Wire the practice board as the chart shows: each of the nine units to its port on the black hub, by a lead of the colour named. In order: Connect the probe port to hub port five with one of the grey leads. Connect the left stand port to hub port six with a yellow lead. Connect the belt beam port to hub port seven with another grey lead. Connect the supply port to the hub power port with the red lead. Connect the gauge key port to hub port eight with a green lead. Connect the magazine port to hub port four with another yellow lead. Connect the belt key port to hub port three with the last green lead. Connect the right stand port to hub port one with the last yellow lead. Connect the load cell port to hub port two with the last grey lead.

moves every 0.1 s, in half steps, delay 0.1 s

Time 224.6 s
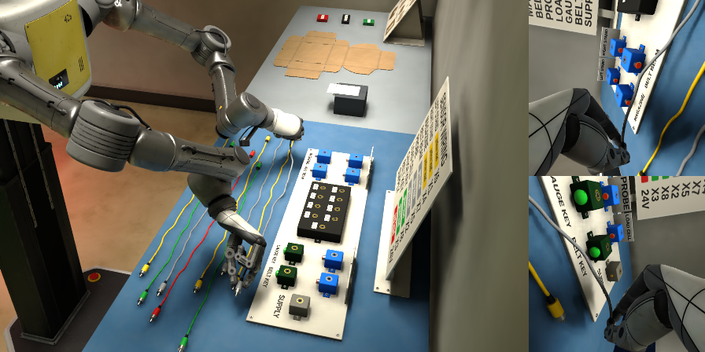C535 R489713461482568429597500476000t517538634i517562636m507547570r489545562e431618454 L524713611518568571403500525000t516462635i517438636m507452573r489456564e461662663

Li501509497r500499500
Rt501506498i501495498m500500502 Lt501490497
hold
hold
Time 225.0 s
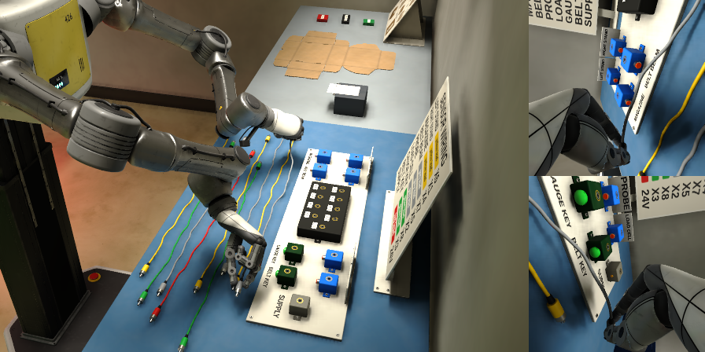C535 R488713461482568429597500476001t516538635i517562636m507548571r489545563e431618454 L524713611518568571403500525001t516462636i517438636m507453571r489455563e461662663

R498472501507502496500 L500472500492498500500
R500442500512506492500 L499442498485496500500e508476514
R502428499519508486500i501494498r500500501 L499428496477494500500e508470521
R507430502524510483500 L500430494471494502500t502489497i502510497m500500501
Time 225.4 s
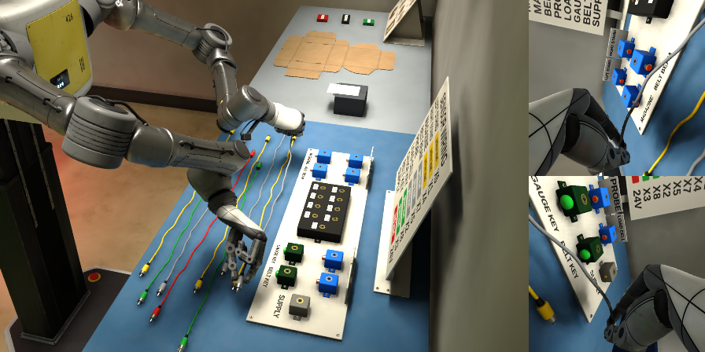C535 R489708461483572433596499474001t516538634i518563636m507548572r489545563e429614451 L525708610517572567403501524000t516462635i517438636m507453571r489455563e462659665

R516442504527514484500 L505442486468494503500t502488497i502511497m500499500
R522454506529514484500 L509454479468494503500t502489497i502510497m500500499r500500499
R530466511528514482500i500495499 L513466472468494503500t501491497i501509497
R535472513528512482500t501506498i500494498 L514472467467494501500i501510497
